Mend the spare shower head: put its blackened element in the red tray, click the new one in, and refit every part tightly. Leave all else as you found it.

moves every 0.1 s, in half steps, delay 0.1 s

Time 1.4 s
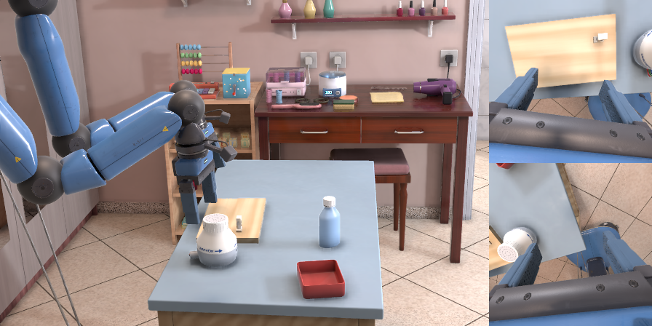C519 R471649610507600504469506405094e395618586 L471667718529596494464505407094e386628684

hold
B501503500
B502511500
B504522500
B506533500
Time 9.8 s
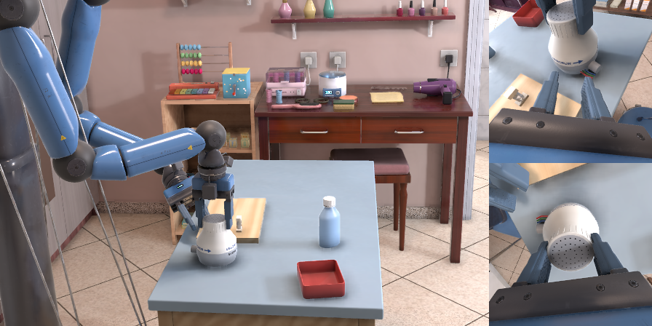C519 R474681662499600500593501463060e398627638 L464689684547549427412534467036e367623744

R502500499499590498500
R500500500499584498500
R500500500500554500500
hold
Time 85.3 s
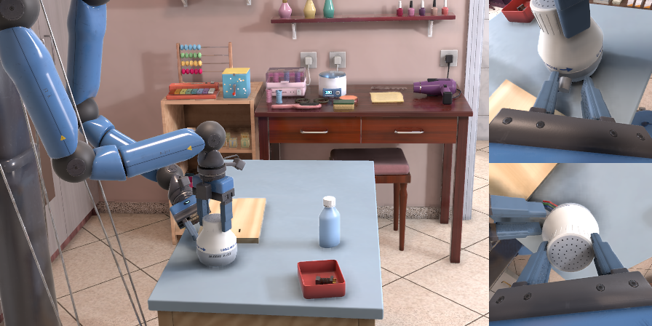C519 R474682663500600500581500441060e398627638 L468697676547550427412535467036e378626746

L483472526
L474452541
R498500501500494500500 L469436548
R498498501500462500500 L467428549
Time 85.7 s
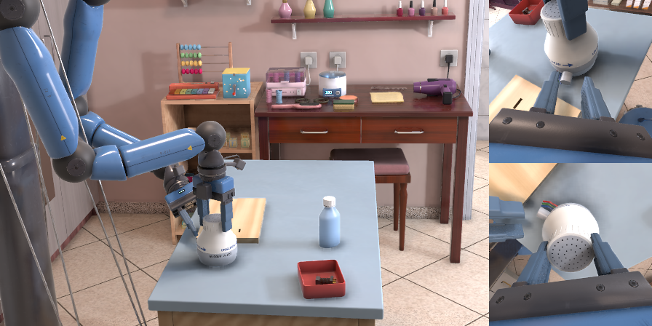C519 R474682663500600500581500441060e398627638 L464690683547550427412534467036e370624746

R500498500498426501500 L471426544
R500498500498410501500 L478438533
R500498500500410500500 L486458524
R500498500500410500500 L494478512
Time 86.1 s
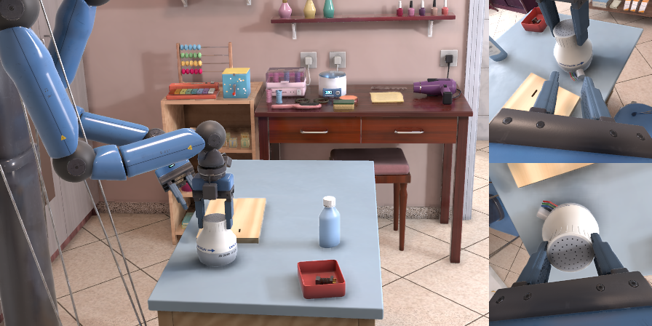C519 R474682663500600499600500501060e398627638 L458675692547550428412534467036e355618739

R500498500500408500500
R500500500500408503500 L500498500
R500502500498414501521
R500502500500448500500
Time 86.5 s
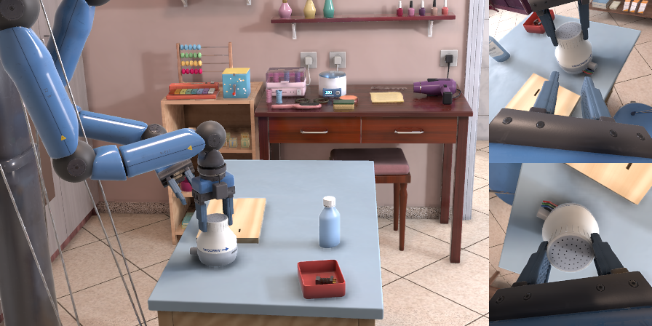C519 R474682663500600499582500558060e398627638 L458674693547550427412534467036e355618739

R497502500500482500500
hold
hold
L500500500
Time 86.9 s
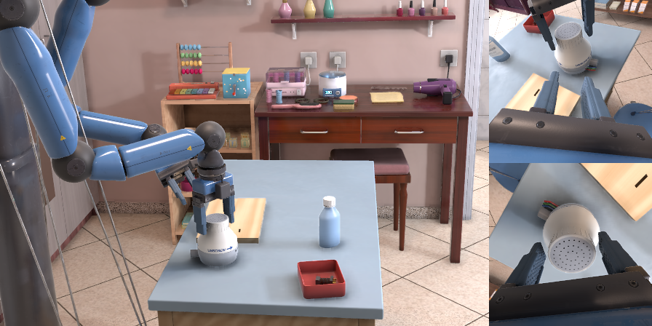C519 R474682663501600500572500570081e398627638 L458674693547550427412534467036e355618739

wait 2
R500476500
R499450498
R491430489503500490500
R480424478505500481500
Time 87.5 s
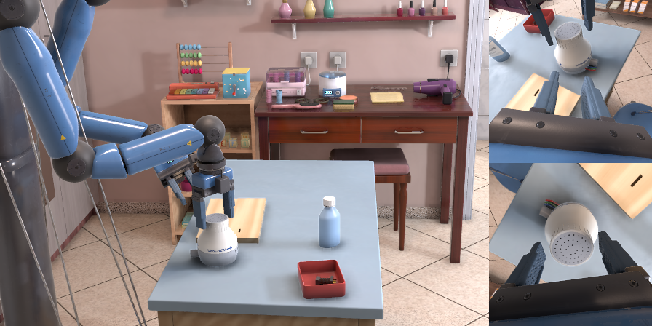C519 R474675663502600500572499570081e396627637 L458674693547550427412534467036e355618739

R467440465508500468500
R462458456510500461500
R462470459509500463500
R471476467506500469500
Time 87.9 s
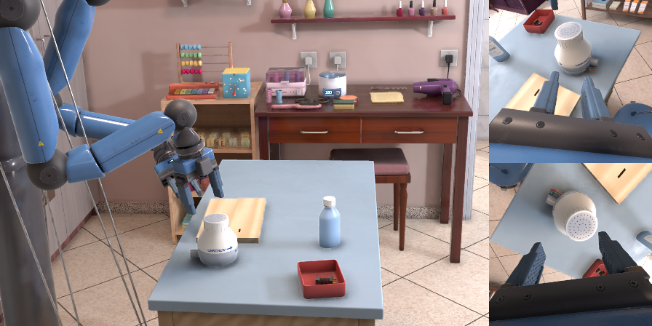C519 R467662655526596506569477569081e375629630 L458674693547550427412534467036e355618739

R485486481504500482500
R496496495
hold
hold
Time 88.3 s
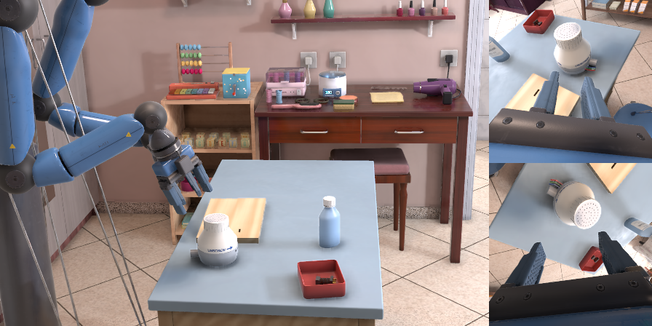C519 R464660652537593508566468568081e368629629 L457674693547550427412534467036e355618739

hold
hold
hold
R499500498
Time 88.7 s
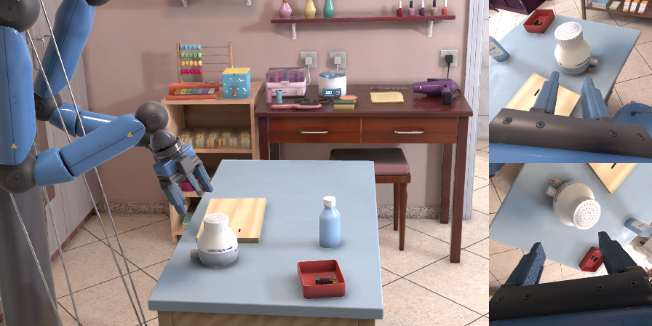C519 R464660652536593508566468568081e368629629 L458674693547550427412534467036e355618739

hold
R500500500
hold
hold
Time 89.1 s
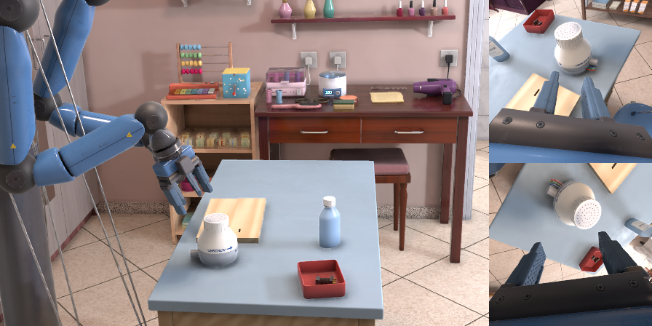C519 R464660651536593508566468568081e368629629 L458674693547550427412534467036e355618739

hold
hold
hold
hold
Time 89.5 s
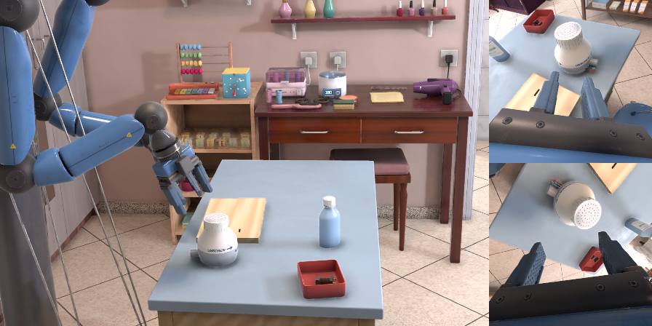C519 R464660651536593508566468568081e368629629 L458674693547550427412534467036e355618739

hold
hold
hold
hold
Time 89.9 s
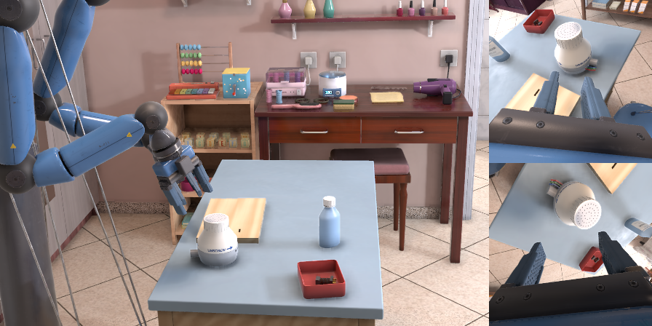C519 R464660651536593508566468568081e368629629 L458674693547550427412534467036e355618739

done
